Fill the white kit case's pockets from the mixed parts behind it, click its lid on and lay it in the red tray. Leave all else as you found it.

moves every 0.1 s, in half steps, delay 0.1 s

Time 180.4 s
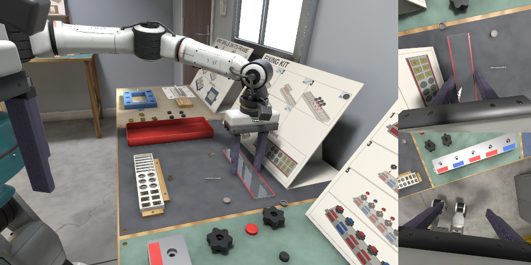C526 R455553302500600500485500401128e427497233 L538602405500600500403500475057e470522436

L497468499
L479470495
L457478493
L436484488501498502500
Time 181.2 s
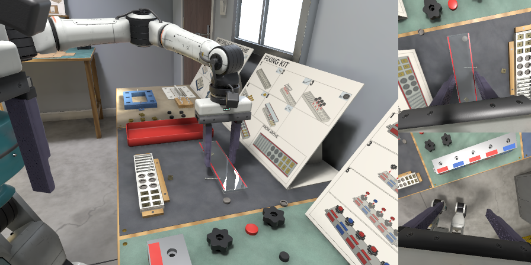C526 R455553302500600500485500401128e427497233 L514594400501600500404501474057e461516453

L388498476e467494542
L390504475501498502500
L393506476
L402508479499498503500
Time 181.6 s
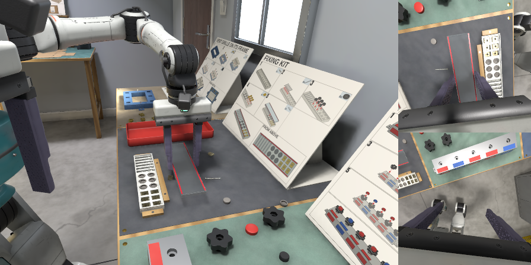C526 R455553302500600500485500401128e427497233 L490594395501600500404501472057e455515461

L414512481499498503500
L430514484
L446516486
L469510492
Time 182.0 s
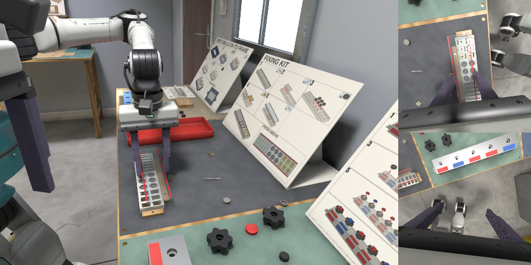C526 R455553302500600500485500401128e427497233 L474597392501600500404501471057e454517463

hold
hold
hold
L500506500
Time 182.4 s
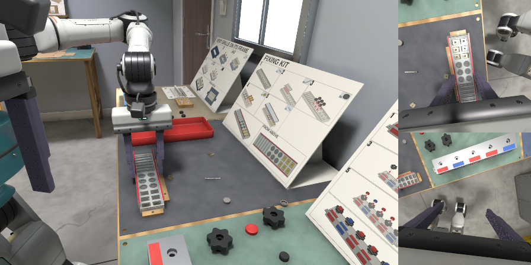C526 R455553302500600500485500401128e427497233 L473597391500600500404500472057e454517463

L500514500
L500514500
L500510500
L500510500
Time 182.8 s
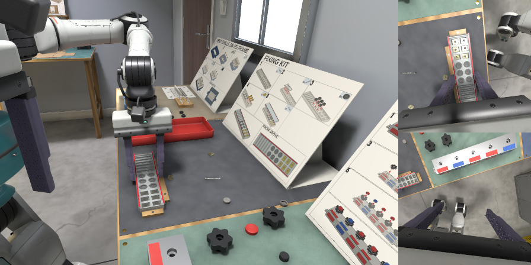C526 R455553302500600500485500401128e427497233 L473599391500600500404500472057e454518463

L500512500e503500497
L500516500e503496497
L500520500e503506497
Le502512499
